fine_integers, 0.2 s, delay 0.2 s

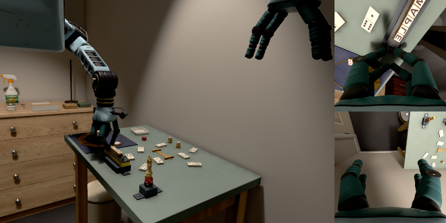R 462 -359 382, 0 0 -100, 0 100 0, 112, tips 19 -66 131, 19 66 131, -19 66 131, -19 -66 131. L 300 157 59, 0 0 -100, -88 -47 0, 13, tips 19 14 131, 19 -15 131, -19 -7 128, -19 7 128. Base. Camera 7 -599 343, 58 79 -20, 81 -58 6
46186,-35859,38155,-2,-31400,1,11170,1858,-6587,13115,1857,6572,13120,-1857,6571,13121,-1857,-6572,13121,29988,15666,5946,-26946,16128,-66,1275,1864,1428,13090,1857,-1468,13098,-1857,-670,12816,-1857,749,12806,0,0,0

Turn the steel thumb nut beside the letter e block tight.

46202,-35879,38146,-4,-31391,-20,11170,1858,-6583,13117,1857,6567,13122,-1857,6567,13123,-1857,-6567,13122,32101,15468,5952,-13415,28437,-41,0,1864,1128,12990,1857,-968,12898,-1857,-1070,12915,-1857,1149,12906,2,0,1
